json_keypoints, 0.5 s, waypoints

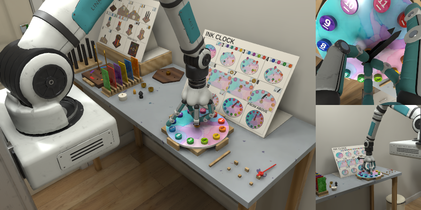R 560 60 54, 0 0 -100, -17 -98 0, 9, tips 0 -12 133, 94 -31 143, 7 10 133, -8 10 133, -100 -33 140. Base. Camera -62 -584 721, 48 68 -55, 79 -61 -7
{"arm": {"points": [560.3, 59.6, 174.0, 562.4, 74.2, 54.0, 557.3, 45.4, 54.0], "thumb": [0.0, -12.1, 132.7], "index": [93.6, -30.8, 143.1], "middle": [7.1, 10.3, 132.9], "ring": [-8.1, 10.5, 133.2], "little": [-100.0, -32.9, 139.8]}, "base": [0.0, 0.0, 0.000]}

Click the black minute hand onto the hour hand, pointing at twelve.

{"arm": {"points": [559.8, 60.1, 170.1, 561.2, 70.1, 50.1, 557.7, 50.4, 50.1], "thumb": [0.0, -8.0, 129.8], "index": [93.2, -30.8, 143.3], "middle": [5.6, 8.2, 131.4], "ring": [-5.7, 5.9, 130.1], "little": [-101.9, -33.6, 138.4]}, "base": [-0.2, 0.2, 0.000]}
